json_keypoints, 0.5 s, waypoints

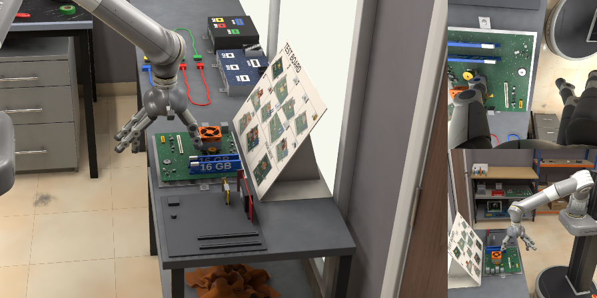R 546 158 78, 0 1 -100, -100 8 0, 145, tips 0 -86 178, 30 125 157, 0 82 180, -30 124 158. Camera 271 -1519 1106, 21 83 -52, 97 -23 3
{"arm": {"points": [546.3, 156.7, 198.1, 628.4, 150.8, 78.2, 464.4, 164.2, 78.1], "thumb": [0.0, -85.9, 178.4], "index": [30.3, 124.5, 157.1], "middle": [0.0, 82.0, 180.3], "ring": [-30.3, 123.8, 157.9]}}

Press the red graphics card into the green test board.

{"arm": {"points": [550.9, 149.9, 210.8, 628.3, 143.4, 90.9, 473.5, 156.0, 90.8], "thumb": [0.0, -80.2, 175.3], "index": [30.3, 124.5, 157.2], "middle": [0.0, 76.8, 178.0], "ring": [-30.3, 124.8, 156.9]}}
